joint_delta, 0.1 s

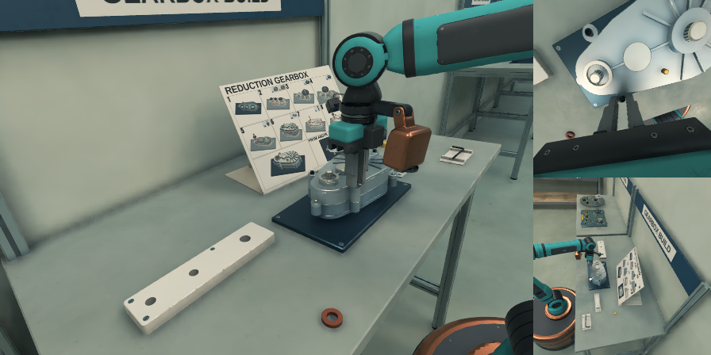R joints -17 -20 119 0 81 -150, 430 111 103, 0 0 -100, -23 -97 0, 15. Camera 181 633 382, 62 -66 -42, -75 -65 -8

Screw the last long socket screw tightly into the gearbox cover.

R501500500500501499485
